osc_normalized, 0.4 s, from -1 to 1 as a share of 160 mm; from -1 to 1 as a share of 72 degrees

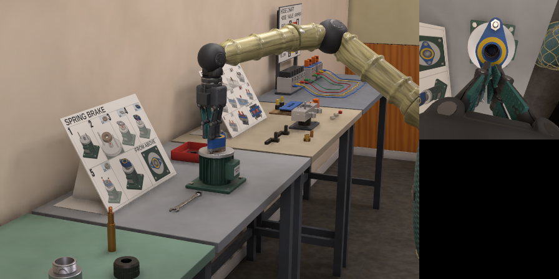R 798 -110 182, 1 0 -100, -92 39 -1, 6. Camera 414 1890 680, 18 -95 -25, -98 -19 0

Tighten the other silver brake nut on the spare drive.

[-0.003, 0.000, -0.003, 0.007, 0.004, -0.644, 1.00]
